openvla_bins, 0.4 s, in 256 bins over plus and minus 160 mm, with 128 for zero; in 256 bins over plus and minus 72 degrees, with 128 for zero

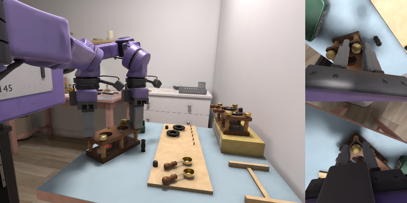R -184 83 489, -3 98 20, -31 -19 93, 30. L -57 73 567, -3 98 19, 45 19 -87, 30. Base. Camera 263, 2 -98 -20

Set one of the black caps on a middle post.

129 117 125 128 132 129 66 130 116 126 128 130 128 66 128 128 128
